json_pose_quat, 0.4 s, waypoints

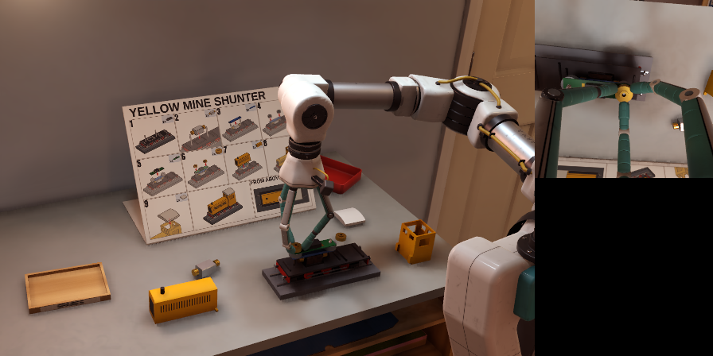R 496 58 94, 0 0 -100, 54 84 0, 20, tips 0 -16 199, 15 8 199, -13 8 199. Camera -419 768 878, 72 -50 -48, -54 -84 5
{"arm": {"position": [0.496, 0.058, 0.094], "rotation": [0.002, -0.281, -0.960, 0.000], "gripper": 0.020, "thumb": [0.000, -0.016, 0.199], "index": [0.015, 0.008, 0.199], "middle": [-0.013, 0.008, 0.199]}}

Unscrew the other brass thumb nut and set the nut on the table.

{"arm": {"position": [0.496, 0.058, 0.104], "rotation": [-0.001, -0.526, -0.851, 0.001], "gripper": 0.025, "thumb": [0.000, -0.020, 0.199], "index": [0.018, 0.010, 0.199], "middle": [-0.016, 0.010, 0.199]}}
